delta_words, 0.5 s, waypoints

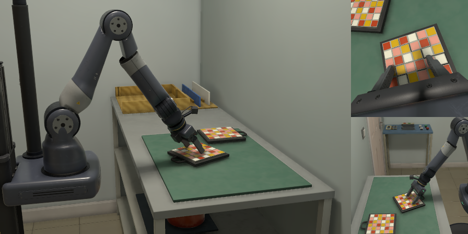R 68 539 1517, 48 80 35, 59 0 -81, 80. Base. Camera 588, 0 27 96, 100 1 0

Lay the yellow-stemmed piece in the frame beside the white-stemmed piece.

R left 17 up 44 near 8 tipaway 0 open 30 B500500500
